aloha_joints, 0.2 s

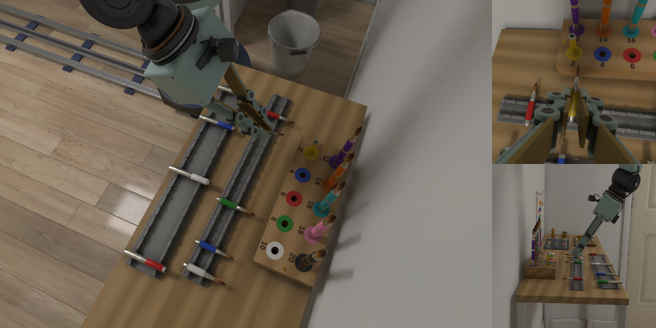R joints -29 44 117 79 32 50, 589 504 910, -10 54 -84, 99 -4 -15, 9. Torso joints 164. Camera 882 596 1427, -36 -15 -92, -37 93 -1
[-0.498, 0.773, 2.050, 1.372, 0.561, 0.871, 0.05, 0.164]

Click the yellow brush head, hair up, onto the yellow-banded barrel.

[-0.448, 0.790, 2.111, 1.636, 0.716, 0.562, 0.00, 0.164]
